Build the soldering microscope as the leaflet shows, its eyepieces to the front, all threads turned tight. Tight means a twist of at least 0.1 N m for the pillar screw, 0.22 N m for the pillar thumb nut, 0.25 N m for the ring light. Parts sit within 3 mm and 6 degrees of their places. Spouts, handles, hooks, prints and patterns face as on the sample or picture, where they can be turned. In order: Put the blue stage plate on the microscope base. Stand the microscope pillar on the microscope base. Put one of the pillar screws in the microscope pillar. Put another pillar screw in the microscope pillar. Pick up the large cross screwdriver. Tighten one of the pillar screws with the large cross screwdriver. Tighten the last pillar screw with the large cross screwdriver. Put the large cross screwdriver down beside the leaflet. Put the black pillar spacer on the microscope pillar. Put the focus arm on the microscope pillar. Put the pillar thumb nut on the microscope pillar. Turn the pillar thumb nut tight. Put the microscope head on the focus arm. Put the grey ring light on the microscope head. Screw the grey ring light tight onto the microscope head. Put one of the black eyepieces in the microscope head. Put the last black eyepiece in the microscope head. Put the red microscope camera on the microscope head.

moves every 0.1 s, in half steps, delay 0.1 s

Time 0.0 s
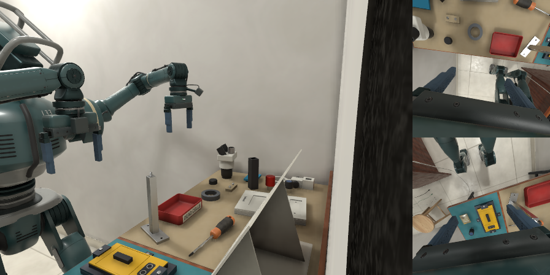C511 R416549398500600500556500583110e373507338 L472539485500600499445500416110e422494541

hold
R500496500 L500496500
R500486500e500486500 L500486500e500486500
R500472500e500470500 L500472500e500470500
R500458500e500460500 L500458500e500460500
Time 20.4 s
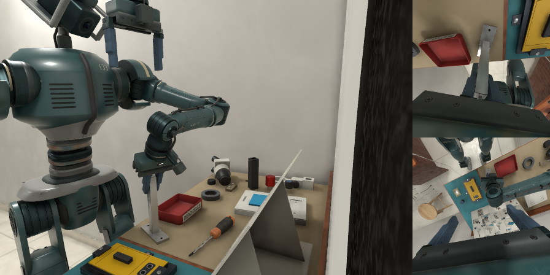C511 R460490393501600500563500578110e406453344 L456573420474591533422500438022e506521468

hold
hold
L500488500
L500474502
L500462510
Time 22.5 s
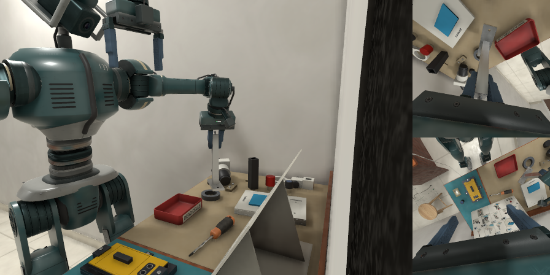C511 R460490393501600500563500578110e406453344 L507551461494592538401500486022e504499515

L615504501502528498500
L611508492502526498500
L609512484502526498500
L608514478502524498500
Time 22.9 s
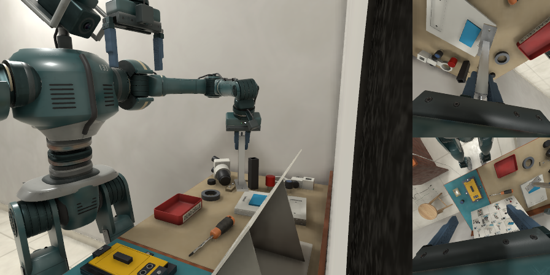C511 R460490393501600500563500578110e406453344 L530552461502592539400500506022e505498512

L609516476503524497500
L611516473503524497500
L609516472502522498500e517502427
L607514472502522498500e515500419
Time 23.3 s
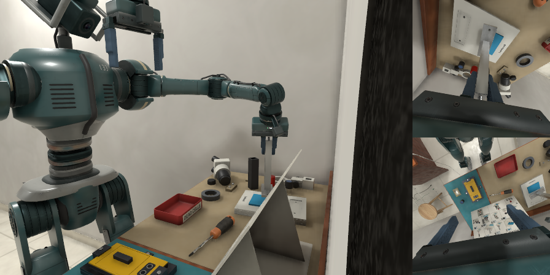C511 R460490393501600500563500578110e406453344 L553556456509591540402500522022e509500500

L603516473503522497500e510504414
L584522480503518497500
L558524483502514498500
L529516492
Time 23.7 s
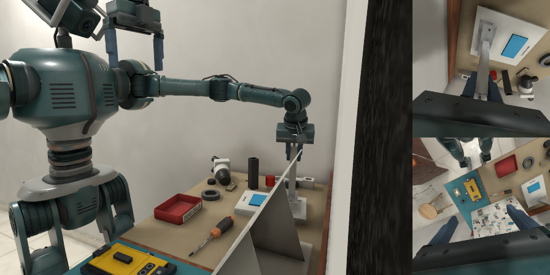C511 R460490393500600500563500578110e406453344 L572561451514591540406500535022e511501484

L509504496
hold
hold
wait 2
L500508500
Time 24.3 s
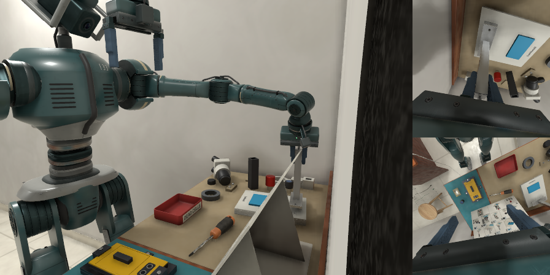C511 R460490393500600500563500578110e406453344 L574563451516590540407500537022e511502480

L498518498
L498520498
L498516498
L498514500
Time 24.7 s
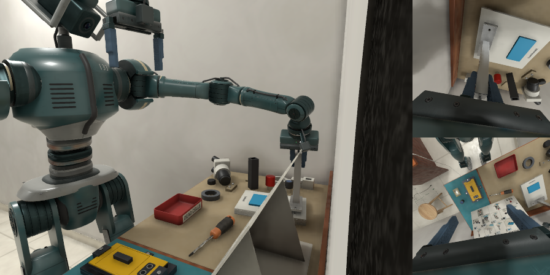C511 R460490393500600500563500578110e406453344 L574566451516590540407500537022e511504479

L498512500
hold
hold
hold
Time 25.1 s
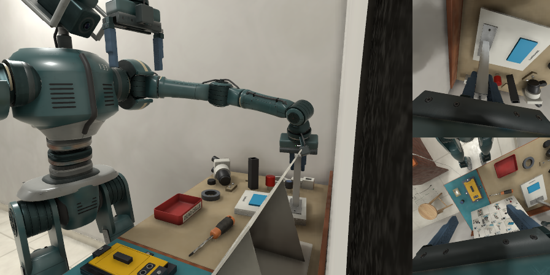C511 R460490393501600500563500578110e406453344 L574568451516590539407500537022e510505479

L500504500500500500514
hold
hold
hold
hold
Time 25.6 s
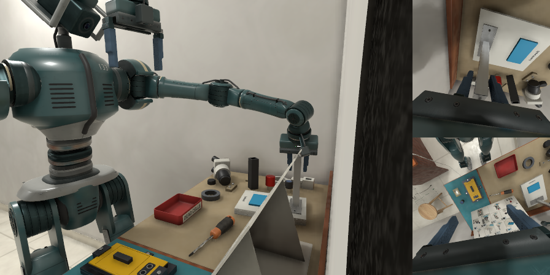C511 R460490393501600500563500578110e406453344 L574569451516591539407500537036e510506479

hold
L496476491
L491452479
L489434470
L484432473500502500488
